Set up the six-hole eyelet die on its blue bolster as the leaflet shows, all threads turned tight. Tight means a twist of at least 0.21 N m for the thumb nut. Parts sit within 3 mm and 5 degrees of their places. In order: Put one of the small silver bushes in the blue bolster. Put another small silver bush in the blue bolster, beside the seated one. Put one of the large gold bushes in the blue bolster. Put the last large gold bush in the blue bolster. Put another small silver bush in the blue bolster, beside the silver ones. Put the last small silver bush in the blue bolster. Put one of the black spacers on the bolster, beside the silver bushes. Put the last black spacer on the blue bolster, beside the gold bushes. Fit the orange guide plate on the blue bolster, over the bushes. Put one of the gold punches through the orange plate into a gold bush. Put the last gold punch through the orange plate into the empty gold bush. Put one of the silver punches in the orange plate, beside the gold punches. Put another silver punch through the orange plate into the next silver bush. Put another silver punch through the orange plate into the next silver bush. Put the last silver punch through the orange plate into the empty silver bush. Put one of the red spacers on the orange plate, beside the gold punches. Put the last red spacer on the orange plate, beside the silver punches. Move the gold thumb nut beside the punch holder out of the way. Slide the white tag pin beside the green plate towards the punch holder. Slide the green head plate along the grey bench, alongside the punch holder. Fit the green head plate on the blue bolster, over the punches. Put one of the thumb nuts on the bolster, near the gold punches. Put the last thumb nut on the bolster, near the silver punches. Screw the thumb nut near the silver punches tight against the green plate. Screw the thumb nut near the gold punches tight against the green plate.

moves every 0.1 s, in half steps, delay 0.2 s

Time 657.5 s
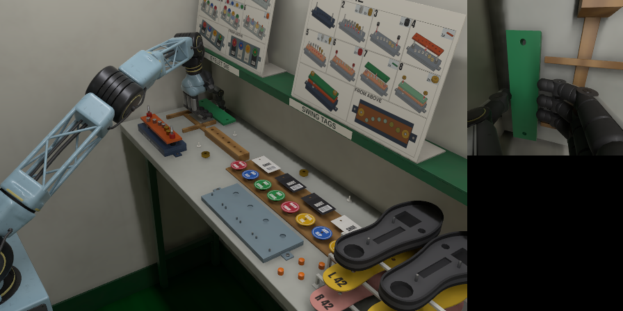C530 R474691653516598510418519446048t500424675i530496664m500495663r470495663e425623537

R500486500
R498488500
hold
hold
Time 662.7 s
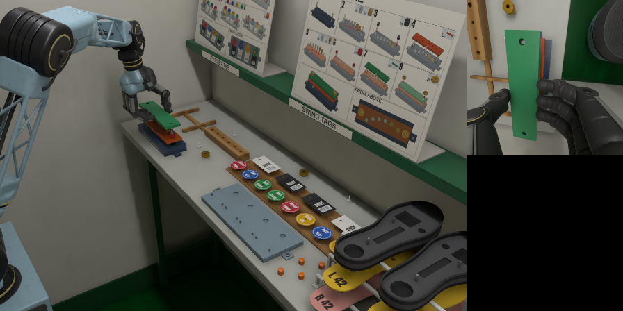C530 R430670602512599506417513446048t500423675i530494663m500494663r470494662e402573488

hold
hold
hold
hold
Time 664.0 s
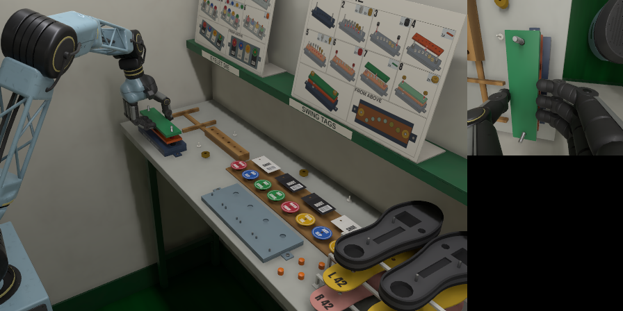C530 R430677602512599506417513446048t500423675i530494662m500494662r470494662e403574489

Rt500518503i500501502m500501502r500502504
Rt500509505i500528518m500520514r500533519
Rt500495504i500578520m500550521r500584519
Rt500486501i500606504m500581515r500611499
Rt500485499i500598481m500572504r500596478
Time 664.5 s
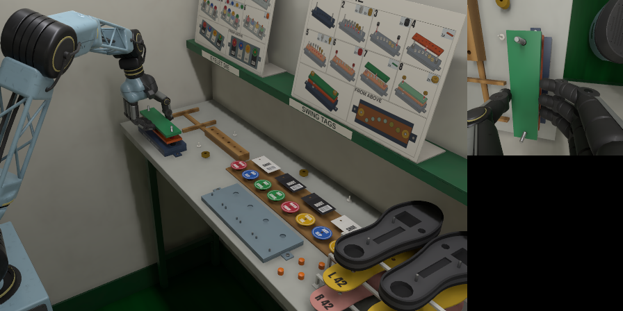C530 R430677602513599506417514446057t500424677i530508673m500504671r470510675e403574489

Ri500553480m500549495r500555474
Rt500494498i500521488m500524494r500523484
Ri500514489r500510492
Rt500499499
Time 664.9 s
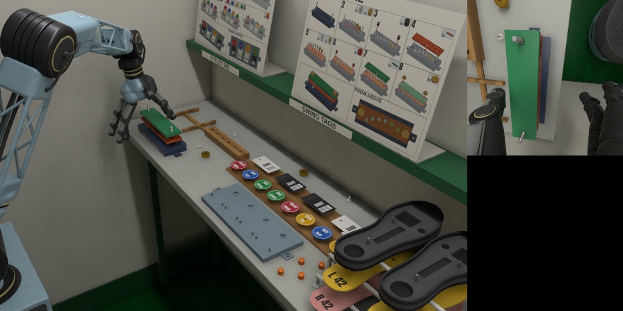C530 R430677602512599506417514446152t500409677i530613666m500584681r470618662e403574489

R502492498500502500500t500502499m500498499
R505480495500506500500t500506500m500493500r500501499
R510472492502520500500t500509500m500490500
R513472488502536502500t500510500m500490500
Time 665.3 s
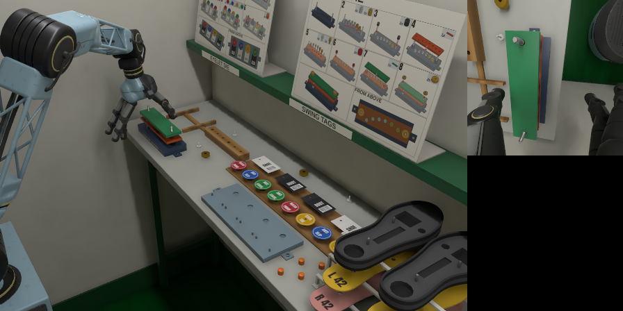C530 R430676602513599506417514447153t500410676i530624657m500588678r470624657e403574489

R515478487502552502500t500510499m500490499
R517482485500562502500t500508499m500490499
R515482485500566502500t500507500m500490500
R517482487502568502500t500506500m500489500
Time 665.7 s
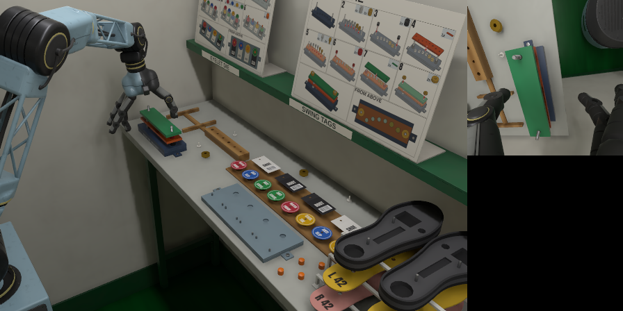C530 R433671600513599503405513472130t500422676i530624657m500574678r470624657e400572488

R517482487502568502500t500507500m500489500
R515484487502568502500t500508500m500488500
R515484489500568500500t500508500m500489500
R513486488500568500500t500508500m500488500
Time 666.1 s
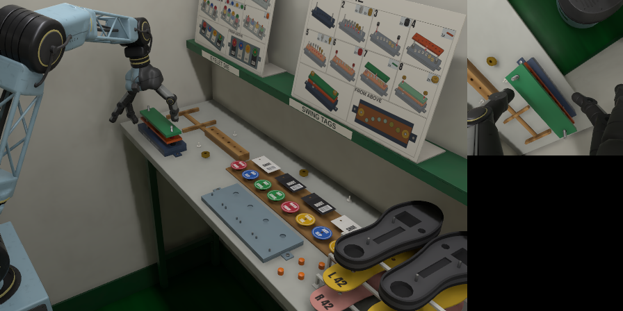C530 R436667597511599498403511520109t500429676i530624657m500561678r470624657e397572490

R515488489500568502500t500508500m500488500
R515488489502568502500t500509500m500488500
R515488489502568500500t500509500m500489500
R512488490502568500500t500510500m500489500
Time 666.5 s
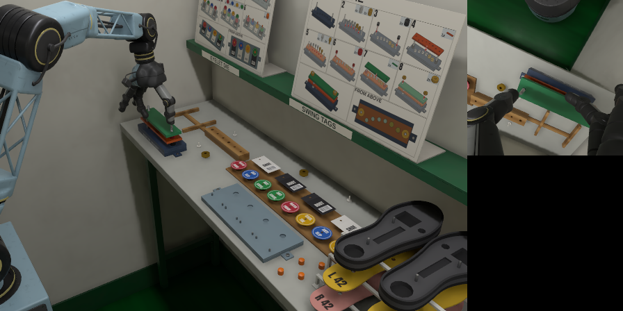C530 R439665594508599494424510564087t500437676i530624657m500547678r470624657e396572491

R515488489502568500500t500509500m500488500
R515490489502568500500t500509500m500489500
R515490489502568500500t500510500m500495500
R515488489502570500500t500511500m500496500
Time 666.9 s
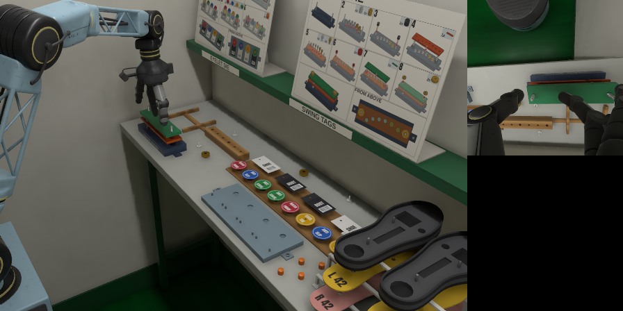C530 R442662592505600492463509592063t500448676i530624657m500534678r470624657e395572493

R517490489502568500500t500512500
R515492489502568500500t500512500
R517492487502568500500
R517492487502568498500t500503499i500499501m500494499r500499501
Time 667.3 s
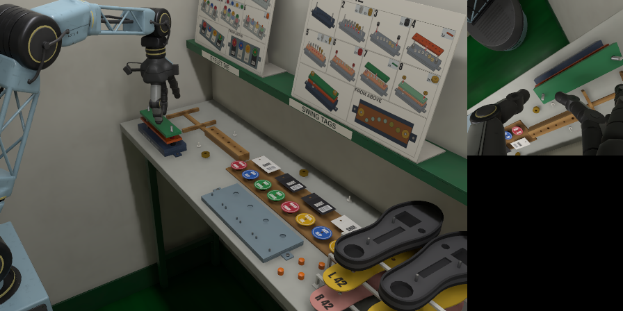C530 R445660590501600492511508599046t500460676i530624657m500529678r470624657e394572493

R515494487502568498500t500502499i500501500m500499500r500501500
R515496489502568498500t500504499
R517496489502568500500t500505499i500499501m500496499r500499501
R519496488500568500500t500509498i500495504m500489496r500495504
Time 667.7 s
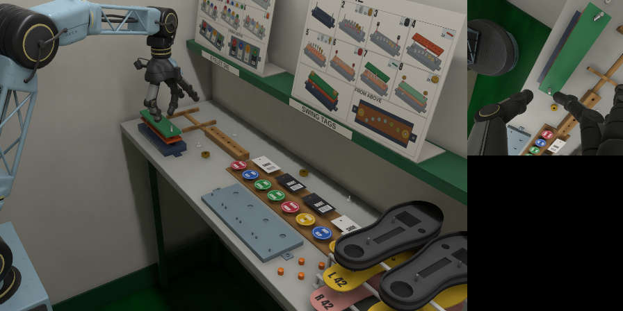C530 R447659588498600494552506585037t500465676i530625657m500526678r470625657e392571493

R519500488500568498500t500501500i500501499m500502500r500501499
R517502489500568498500t500500501i500504496r500504496
R517504489502568498500i500503497r500505496
R518506492502568498500i500505496r500505496e499498494
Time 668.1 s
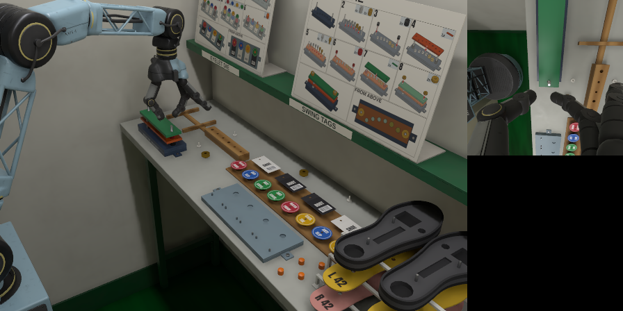C530 R451659585496600496589505546028t500471675i530620661m500522676r470620661e392571493

R518508492501568496500e501498496
R516510491500568498500i500505496r500501499
R516512493500568498500i500504497r500501499
R518514492500568498500i500502498
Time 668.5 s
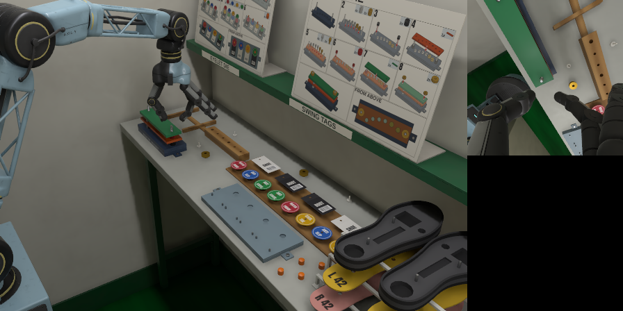C530 R455660584496600498600504499035t500469676i530622659m500528678r470624658e391570492

R518514493498568498500r500502498
R516514493500568498500
R517516495500570498500i500502498
R518518493498568498500
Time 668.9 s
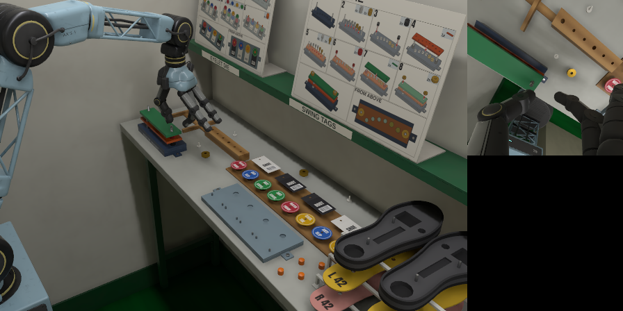C530 R458663582497600500587502452035t500469676i530623658m500528678r470623659e390570493

R518520493498568498500r500503497
R520522494498568498500
R526530493498564498500
R539544492498554498500
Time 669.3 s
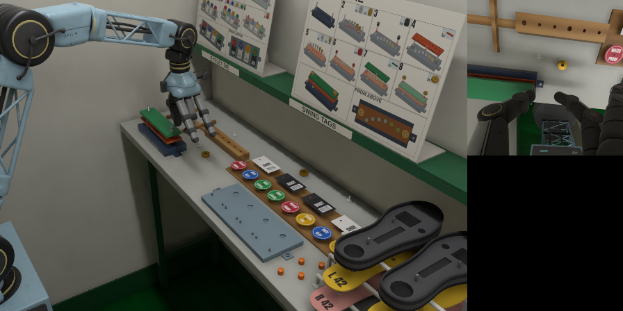C530 R461666581498600500559501419035t500469676i530623659m500528678r470623659e390571495

R547558489500536498500
R556566487500518498500
R553562489
R539548492500500498500
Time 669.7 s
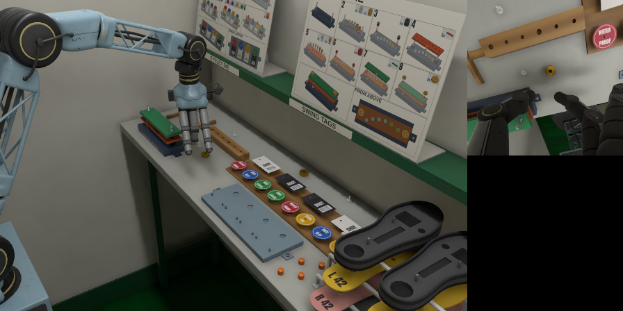C530 R470676579499600500523500403035t500469676i530623659m500528678r470622659e392574499

R522526494
R509510498
hold
hold
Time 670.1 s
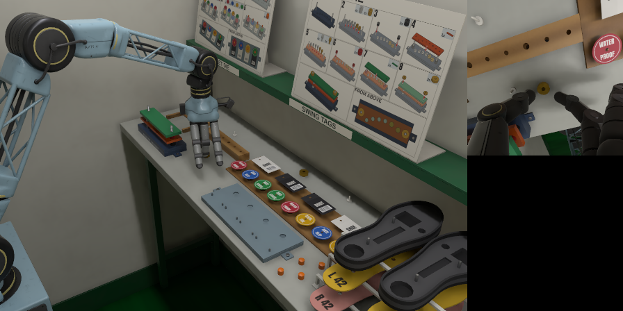C530 R477685577499600500522500403035t500469676i530623659m500528678r470622659e398577503

hold
hold
R504502503
R505506507
R505512507
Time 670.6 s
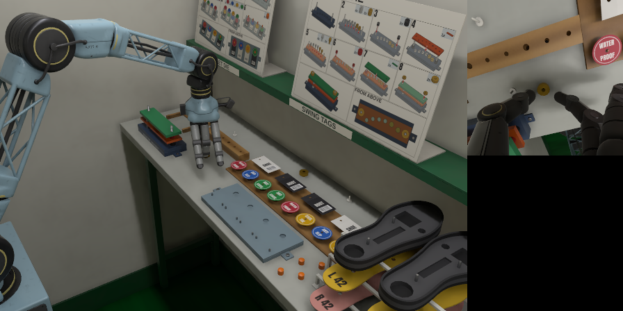C530 R477685578500600500522500403035t500469676i530623659m500528678r470622659e398577503

R502516502
R500518500
R500516498
R500510500
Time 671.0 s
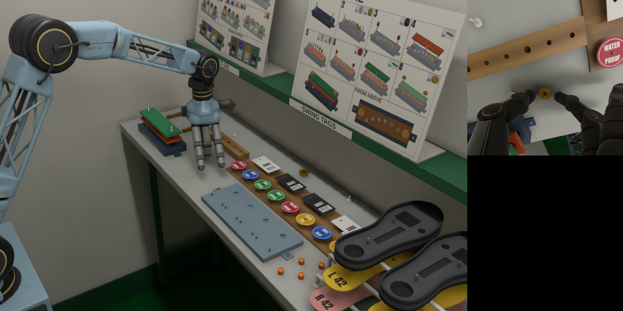C530 R478688579500600500522500403035t500469676i530623659m500528678r470622659e399578504

R500504500
R500502500
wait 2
Rt500504500i500502498m500497500r500502498
Rt500505500m500496500
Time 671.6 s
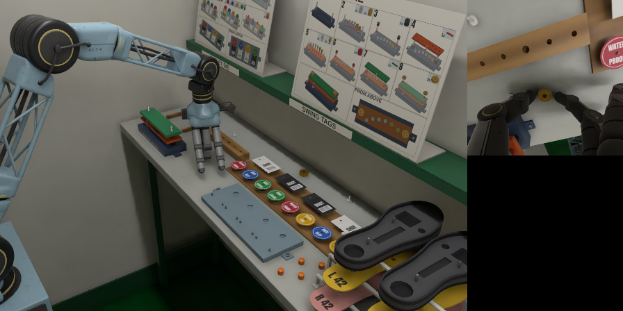C530 R478689579500600500522500403035t500470676i530623659m500528678r470622659e400579504

hold
Rt500505500m500496500
Rt500505500m500496500
Rt500505500m500496500
Rt500501500m500496500
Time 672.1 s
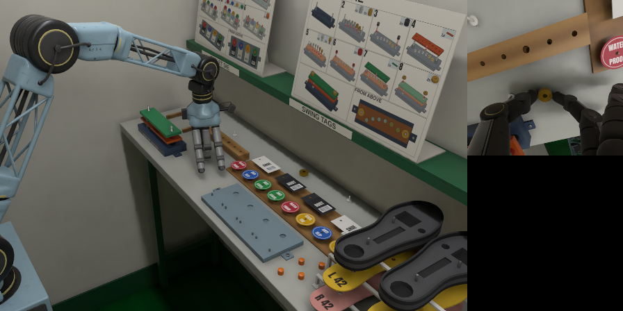C530 R478689579500600500522500403027t500474676i530622659m500524678r470621660e399579504

Rt500502499i500502498m500497499
Rt500505498i500499501m500493497r500499500
Rt500506498i500494505m500492497r500494505
Rt500507498i500491507r500492506
Ri500491507r500493505
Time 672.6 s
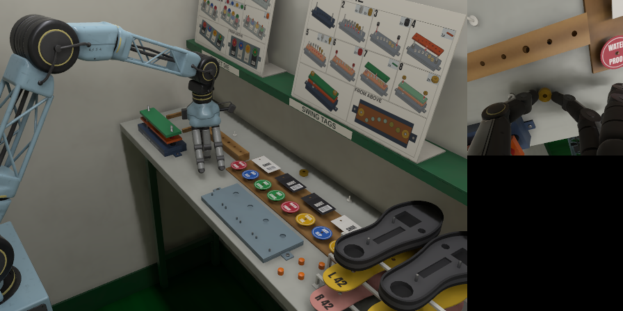C530 R478689579500600500522500403023t500476676i530621660m500521678r470620661e399579504

Ri500492506r500495503
Ri500493505m500492498r500499501
Ri500496502
hold
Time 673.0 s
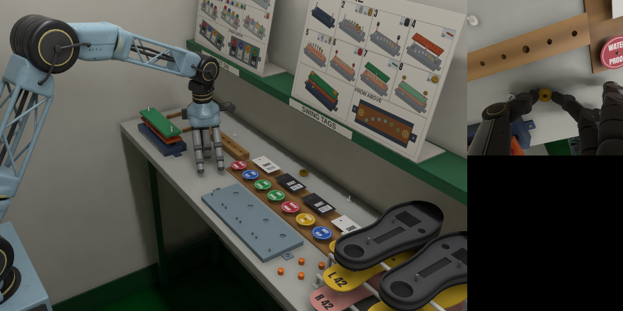C530 R478689579500600500522500403022t500476676i530611668m500521677r470606672e399579504

Ri500499501r500502499
R500500500i500494503
R500496500
R500494500i500497502
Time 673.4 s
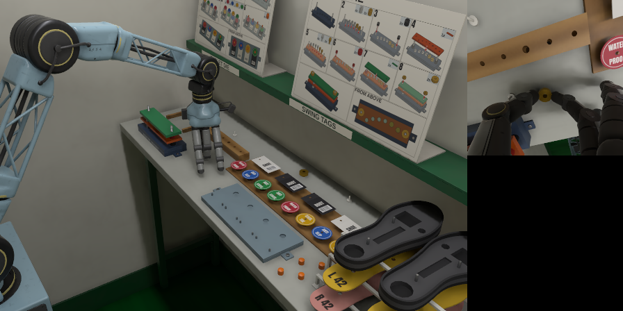C530 R478689579500600500522500403022t500476676i530608670m500521678r470608671e399579504

R500488500i500496502
R498482502
R497472504500498500500i500498501
R492454511500496500500i500498500
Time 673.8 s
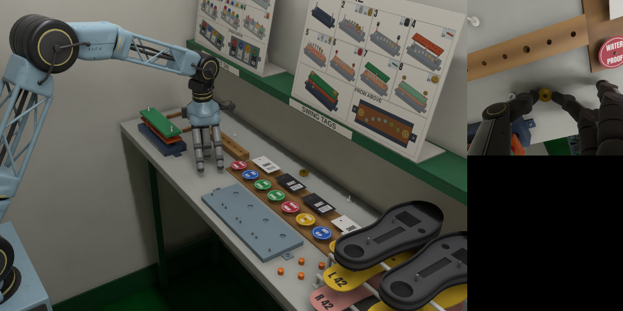C530 R478688579500600500522500403022t500477676i530601674m500521678r470608670e399579504

R486430519500494502500
R468410524500492502500
R448396524500488500500i500497501m500491497
R421400514500486500500
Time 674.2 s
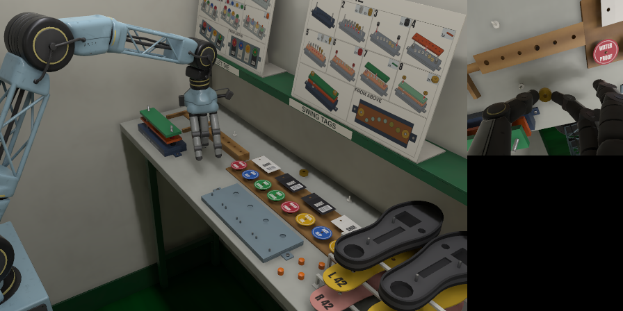C530 R476677581499600500525500403022t500477676i530597675m500521678r470608670e397577503

R397418505500484500500
R394456500500486500500
R403498504500490500500
R431530508498494502500
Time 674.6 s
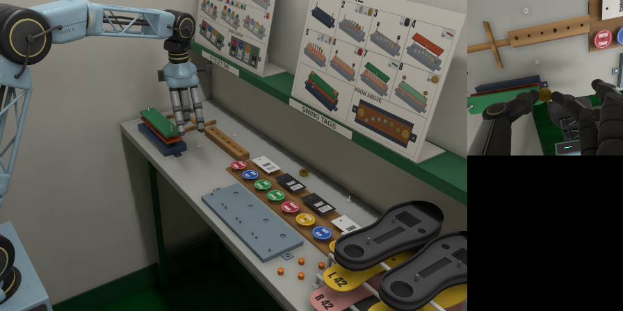C530 R459659584500600500535500406022t500477676i530595676m500521678r470608670e388571497

R462538506498496502500
R485528505
hold
hold
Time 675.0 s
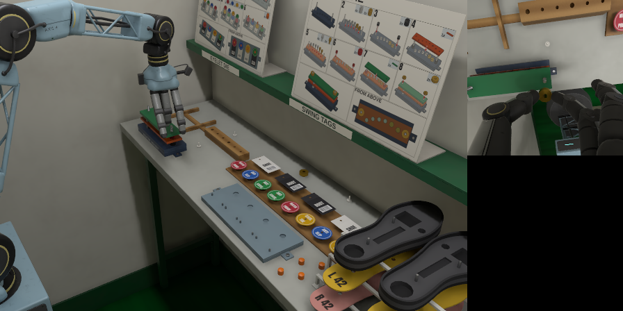C530 R446664585500600500539500408022t500477676i530595676m500521678r470608670e381568494

hold
R500500500
hold
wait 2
R513500505
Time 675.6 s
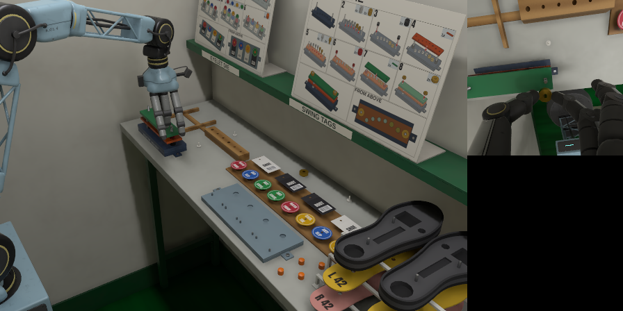C530 R446665586500600500539500408022t500477676i530595676m500521678r470608670e381568494

R526500512
R528502514
R518502510
R507500504
hold
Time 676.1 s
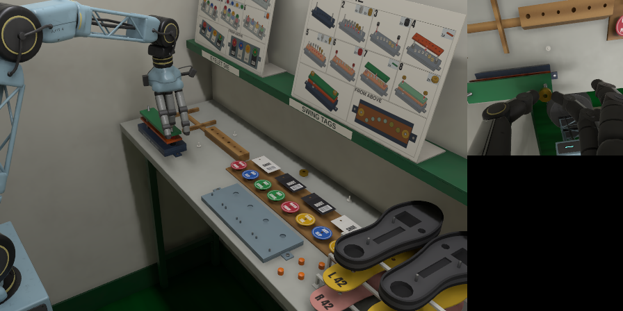C530 R450665587500600500539500408022t500477676i530595676m500521678r470608670e383570497

R500502500
R498504500
R496504497
R496504497
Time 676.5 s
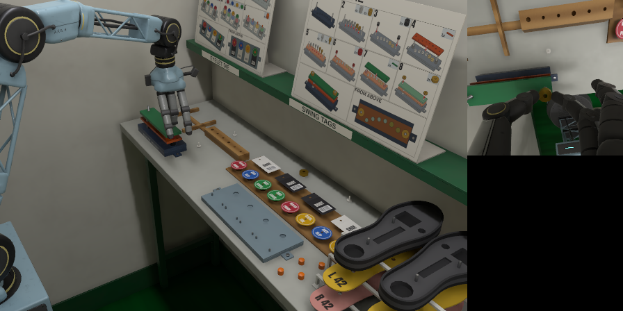C530 R451665588500600500539500408022t500477676i530595676m500521678r470608670e384570497

R498504498
R500506500
hold
hold
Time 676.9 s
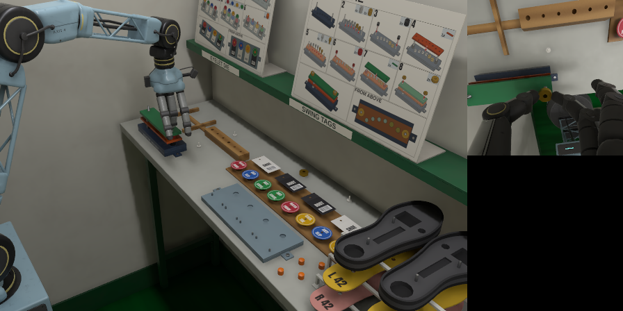C530 R450666588500600500539500408021t500477676i530595676m500521678r470608670e384570497

hold
R500500500
hold
hold
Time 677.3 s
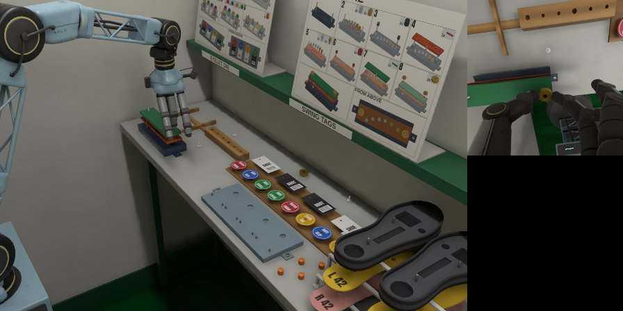C530 R451667588500600500539500408021t500477676i530595676m500521678r470608670e384570497

R500506500
R500512500
R500514500
R500512500
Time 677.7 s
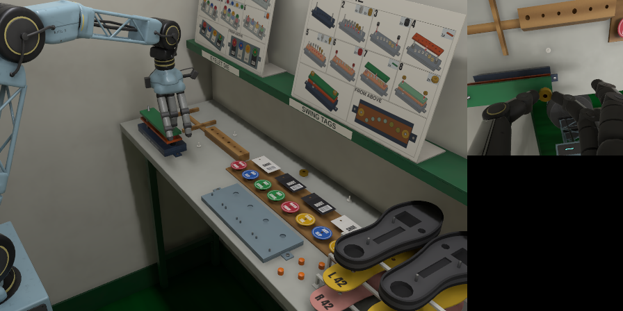C530 R451667588500600500539500408021t500477676i530595676m500521678r470608670e384570497

hold
hold
hold
Rt500504499m500493498
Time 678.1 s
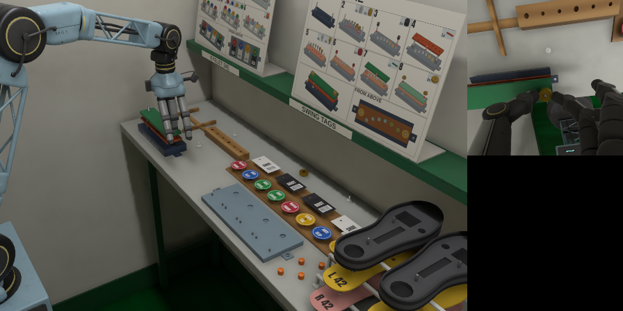C530 R451669588500600500539500408021t500477676i530595676m500521678r470608670e384571498

Rt500501500m500498500
Rt500499500m500501500
hold
Rt500499500
R500500500t500499500m500501500
Rt500497500m500503500
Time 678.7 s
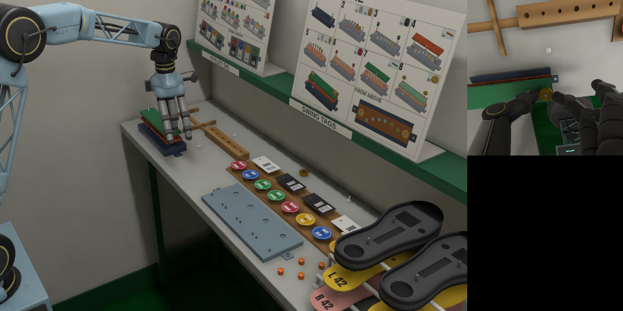C530 R451669588500600500539500408025t500476676i530595676m500523678r470608670e384571498

Rt500495500i500510495m500505500r500505496
Rt500495500i500516491r500509494
Ri500517491m500502500r500510493
Ri500515490r500512491
Ri500513491r500508493
